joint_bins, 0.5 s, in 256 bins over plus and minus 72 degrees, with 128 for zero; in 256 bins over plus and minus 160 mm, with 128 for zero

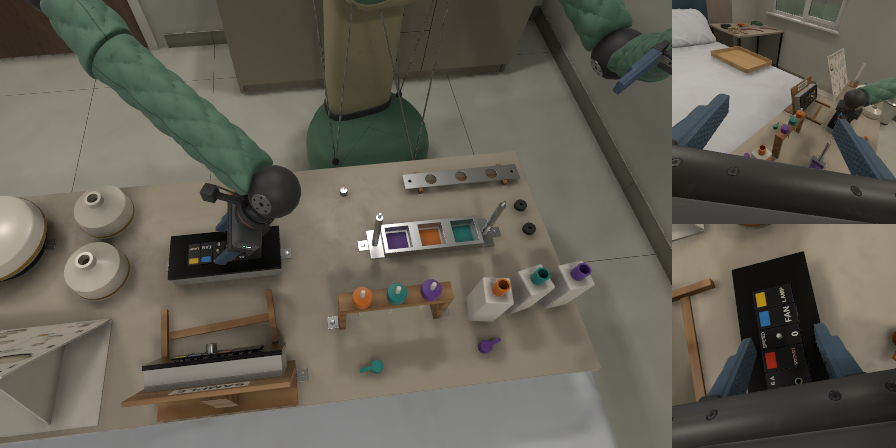R joints 99 68 -118 105 -116 98 141, 682 -613 71, -12 -59 -80, -98 20 0, 62. L joints 53 20 -24 100 -97 63 -26, 870 8 428, 33 -93 -18, -95 -32 -5, 110. Torso joints 615. Camera 1105 -518 835, -45 15 -88, 32 95 0

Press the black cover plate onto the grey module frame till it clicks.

127 126 125 126 128 124 130 145 128 128 128 128 128 128 128 255 126
